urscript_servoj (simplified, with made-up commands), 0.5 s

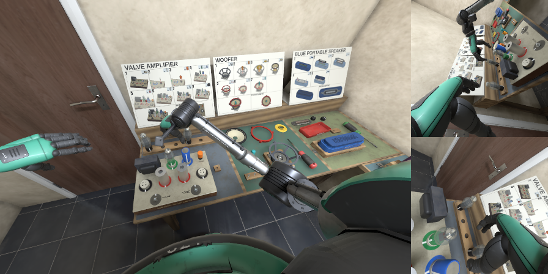R joints 35 13 -42 104 18 -81 3, 498 5 179, 15 -16 -98, 76 65 2, 66, tips 15 6 124, 24 87 125, 6 87 125, -10 41 66, -21 39 60. L joints -11 47 25 116 92 -68 -76, 432 333 240, 52 -7 -85, -28 93 -25, 96, tips 15 12 123, 21 -106 124, 4 -106 125, -13 -107 122, -28 -104 102. Torso joints 365. Base. Head -14 46. Camera 89 -20 603, 66 -17 -73, -25 -97 1
right: servoj([0.6090, 0.2277, -0.7347, 1.8068, 0.3216, -1.4210, 0.0580])
right: rq_move(79)
right: set_thumb([0.015, 0.006, 0.124])
right: set_index([0.024, 0.087, 0.125])
right: set_middle([0.006, 0.087, 0.125])
right: set_ring([-0.010, 0.041, 0.066])
right: set_little([-0.021, 0.039, 0.060])
left: servoj([-0.1964, 0.8274, 0.4369, 2.0179, 1.6016, -1.1847, -1.3281])
left: rq_move(0)
left: set_thumb([0.015, 0.012, 0.123])
left: set_index([0.021, -0.106, 0.124])
left: set_middle([0.004, -0.106, 0.125])
left: set_ring([-0.013, -0.107, 0.122])
left: set_little([-0.028, -0.104, 0.102])
set_torso([0.365])
set_base([0.000, 0.000, 0.0000])
set_head([-0.2494, 0.8001])

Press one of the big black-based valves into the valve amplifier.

right: servoj([0.7269, 0.2098, -0.5594, 1.4323, 0.5563, -1.2794, -0.0862])
right: rq_move(80)
right: set_middle([0.006, 0.088, 0.125])
right: set_little([-0.021, 0.039, 0.059])
set_base([0.000, 0.000, -0.0001])
set_head([-0.2504, 0.7982])
